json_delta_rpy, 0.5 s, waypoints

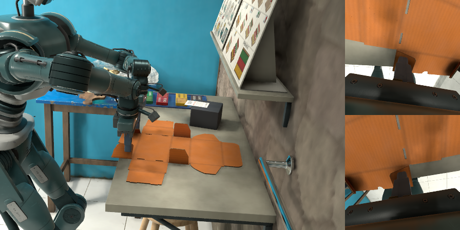R 374 -169 34, 2 15 -99, -10 -98 -15, 0. L 391 14 34, -2 -15 -99, -10 -98 15, 0. Base. Camera 443 -1379 603, 5 94 -35, 100 -3 7

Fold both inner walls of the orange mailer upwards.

{"right": {"position": {"x": 24.4, "y": -120.0, "z": 8.8}, "rotation": {"roll": -7.2, "pitch": 0.9, "yaw": 0.0}}, "left": {"position": {"x": 49.6, "y": 111.4, "z": 9.5}, "rotation": {"roll": 6.7, "pitch": -0.6, "yaw": 0.0}}, "base": {"forward": -0.2, "left": 0.0, "turn_left": 0.0}}
